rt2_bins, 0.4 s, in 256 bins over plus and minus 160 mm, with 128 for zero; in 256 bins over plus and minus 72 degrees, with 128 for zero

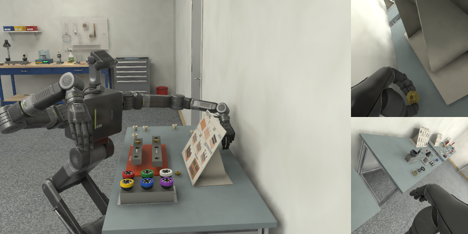R 474 -430 321, 0 0 -100, 88 -47 0, 96, tips 15 -12 123, 21 106 124, 4 106 125, -13 107 122, -28 104 102. L 583 465 48, 0 1 -100, -68 73 1, 22, tips 15 -27 124, 24 -65 126, 6 -64 125, -9 -40 59, -21 -39 54. Base. Camera 1376 -1135 706, -56 79 -26, 81 58 -1

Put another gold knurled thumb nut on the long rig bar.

0 127 129 128 128 128 128 0 128 128 128 128 128 128 128 128 128 128 128 128 128 128 128 114 130 187 128 128 132 237 128 125 127 128 129 127 128 129 128 127 127 126 128 127 126 128 128 128
